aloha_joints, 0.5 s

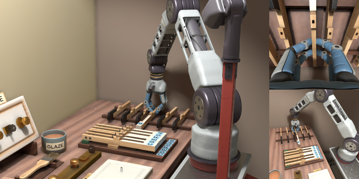R joints 52 44 92 0 44 -54, 677 -481 34, 0 0 -100, 100 4 0, 5, tips 19 -10 146, 18 11 146, -18 11 146, -18 -10 146. Torso joints 370. Camera 11 1376 708, 37 -89 -28, -92 -39 1
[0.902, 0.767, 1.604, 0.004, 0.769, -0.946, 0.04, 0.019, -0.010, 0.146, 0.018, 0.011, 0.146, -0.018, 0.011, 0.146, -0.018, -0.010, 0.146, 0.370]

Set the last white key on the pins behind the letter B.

[0.897, 0.715, 1.602, 0.003, 0.823, -0.957, 0.00, 0.019, 0.006, 0.138, 0.018, -0.014, 0.133, -0.018, -0.013, 0.133, -0.018, 0.015, 0.133, 0.370]
